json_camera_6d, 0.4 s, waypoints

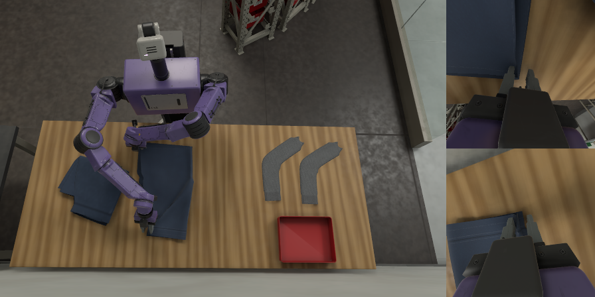R -359 385 1382, -9 76 64, -99 -12 1, 27. L -442 -11 1517, -18 23 96, -98 -10 -16, 27. Base. Camera 2274, 4 -33 -94
{"right": {"position": [-0.359, 0.385, 1.382], "rotation": [-0.083, 0.636, -0.767, -0.993, -0.121, 0.007], "gripper": 0.027}, "left": {"position": [-0.442, -0.011, 1.517], "rotation": [-0.060, 0.969, -0.241, -0.982, -0.101, -0.161], "gripper": 0.027}, "base": [0.000, 0.000, 0.000]}

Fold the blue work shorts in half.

{"right": {"position": [-0.388, 0.380, 1.375], "rotation": [-0.068, 0.641, -0.764, -0.994, -0.105, 0.000], "gripper": 0.027}, "left": {"position": [-0.468, -0.014, 1.509], "rotation": [-0.064, 0.967, -0.247, -0.970, -0.119, -0.213], "gripper": 0.027}, "base": [0.000, 0.000, 0.000]}
